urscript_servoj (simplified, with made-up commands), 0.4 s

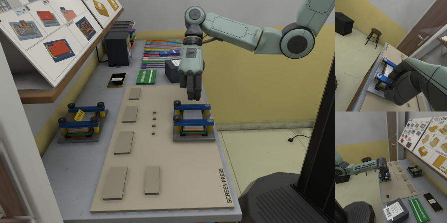R joints 38 11 95 39 -107 -85, 488 -165 84, 1 1 -100, 52 85 1, 18, tips 20 37 149, 31 73 150, 8 74 150, -13 52 68. Torso joints 731. Base. Camera 853 602 504, -28 -82 -50, -94 34 -3
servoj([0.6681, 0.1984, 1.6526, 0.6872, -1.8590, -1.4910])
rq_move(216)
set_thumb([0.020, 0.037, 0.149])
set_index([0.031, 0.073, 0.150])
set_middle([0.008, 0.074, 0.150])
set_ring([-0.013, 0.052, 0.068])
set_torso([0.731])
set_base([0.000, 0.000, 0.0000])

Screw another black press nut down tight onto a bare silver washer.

servoj([0.4650, 0.1725, 1.7479, 0.7078, -1.9277, -1.4533])
rq_move(249)
set_thumb([0.020, 0.046, 0.146])
set_index([0.031, 0.069, 0.149])
set_middle([0.008, 0.070, 0.148])
set_base([0.000, 0.000, 0.0001])
